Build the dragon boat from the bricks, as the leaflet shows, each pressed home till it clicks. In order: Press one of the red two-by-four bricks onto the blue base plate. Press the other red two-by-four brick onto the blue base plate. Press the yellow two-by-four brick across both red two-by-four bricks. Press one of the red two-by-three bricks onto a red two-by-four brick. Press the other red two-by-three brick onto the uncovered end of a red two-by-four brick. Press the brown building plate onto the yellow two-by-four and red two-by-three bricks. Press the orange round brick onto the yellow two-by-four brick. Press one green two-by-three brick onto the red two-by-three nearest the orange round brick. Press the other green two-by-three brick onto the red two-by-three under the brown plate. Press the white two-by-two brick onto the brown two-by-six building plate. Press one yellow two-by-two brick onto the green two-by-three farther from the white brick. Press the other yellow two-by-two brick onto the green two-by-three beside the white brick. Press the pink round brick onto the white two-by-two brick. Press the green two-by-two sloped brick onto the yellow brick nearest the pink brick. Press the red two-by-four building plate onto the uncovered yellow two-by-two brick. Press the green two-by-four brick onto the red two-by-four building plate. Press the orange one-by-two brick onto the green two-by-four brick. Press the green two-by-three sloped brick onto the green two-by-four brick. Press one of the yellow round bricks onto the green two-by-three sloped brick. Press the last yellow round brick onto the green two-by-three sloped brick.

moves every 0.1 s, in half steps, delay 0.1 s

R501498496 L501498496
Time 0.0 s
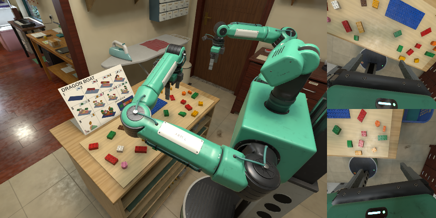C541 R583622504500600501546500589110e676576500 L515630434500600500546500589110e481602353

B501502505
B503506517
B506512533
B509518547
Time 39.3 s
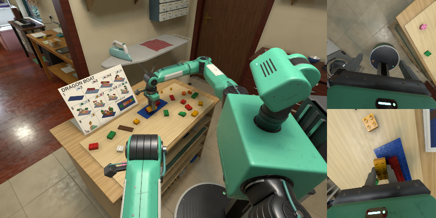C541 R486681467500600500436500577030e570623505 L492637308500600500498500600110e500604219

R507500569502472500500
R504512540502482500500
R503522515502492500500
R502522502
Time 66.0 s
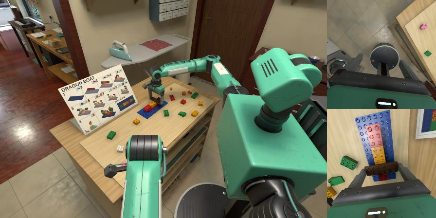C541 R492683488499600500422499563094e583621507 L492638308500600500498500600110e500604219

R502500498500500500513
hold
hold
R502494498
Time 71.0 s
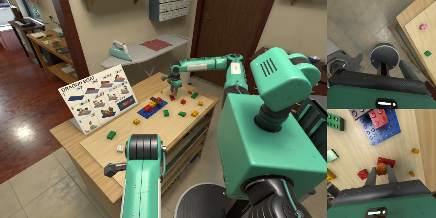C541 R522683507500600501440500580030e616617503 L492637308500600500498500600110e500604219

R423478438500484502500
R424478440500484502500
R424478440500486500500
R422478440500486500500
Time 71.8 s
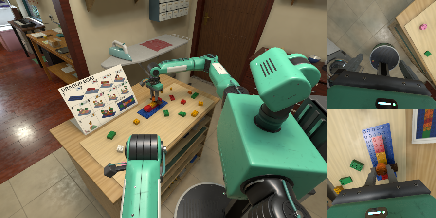C541 R488676482500600500424500565030e579620507 L492637308500600500498500600110e500604219

R488524487500496500500
R498522498
R502516498
R502510498
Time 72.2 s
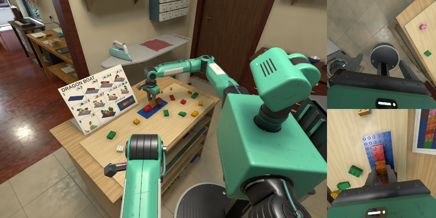C541 R484680479500600500422500563030e573621506 L492637308500600500498500600110e500604219

R502506498
hold
hold
hold
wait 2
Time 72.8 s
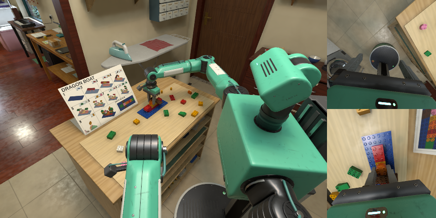C541 R484681479500600500422500563030e574621506 L492637308500600500498500600110e500604219

R501502496
R499500496
R499500494
R499500494
R501510496
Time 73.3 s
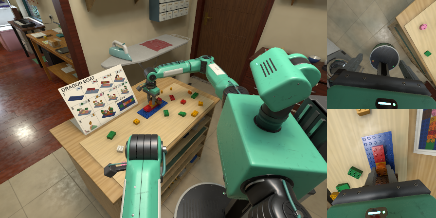C541 R484681479500600500422500563030e573622506 L492637308500600500498500600110e500604219

R502522498
R502520500
hold
hold
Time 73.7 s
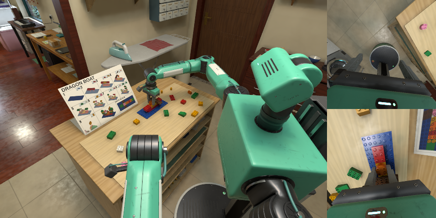C541 R484682478500600500422500563030e573622506 L492637308500600500498500600110e500604219

hold
R502508498
R502502498500500498515
R502500498500500498514
hold
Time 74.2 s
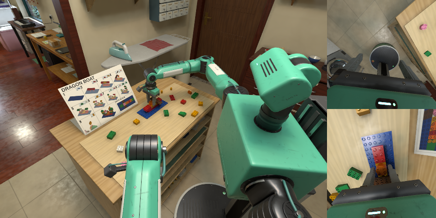C541 R484683478500600500422500563045e573622506 L492638308500600500498500600110e500604219

hold
R502492498
R502472498
R497452493500500502506e494486501
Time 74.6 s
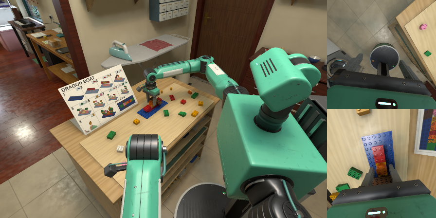C541 R484682478501600500422500563044e573622506 L492637308500600500498500600110e500604219

R482446476500496502500
R464452454500492500500
R446476434500490498500
R434502422500488500500
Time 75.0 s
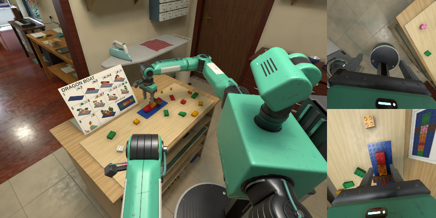C541 R480672474500600500421500561050e567620505 L492637308500600500498500600110e500604219

R431514417500486500500e402504468
R431514417500486500500e403502463
R431512417500486502500e405504457
R433512417500488502500
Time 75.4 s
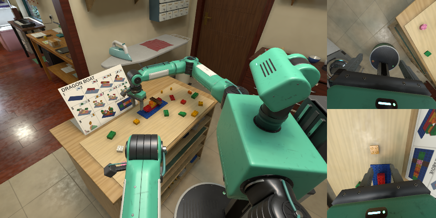C541 R462674454501600500414501551050e547620498 L492637308500600500498500600110e500604219

R432512419502488502500
R430514419502486502500
R430514419500486502500
R433512417500488500500e422506432
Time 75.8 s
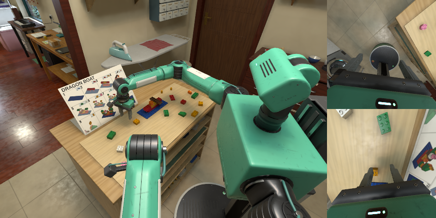C541 R446678436500600500409500542050e527622487 L492637308500600500498500600110e500604219

R433514417500488500500e421504423
R436518424500486502500e431506425
R456530446500490502500e454516444
R477534471500494502500
